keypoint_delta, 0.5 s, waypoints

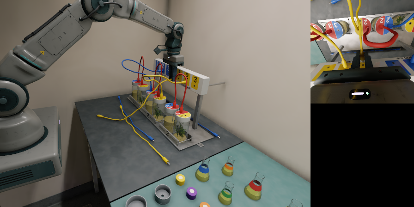R 103 253 838, 7 100 4, -51 0 86, 12. Base. Camera 495, 3 43 90, 100 -6 0

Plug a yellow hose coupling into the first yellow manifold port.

R514500507496500512509500491 B500500500
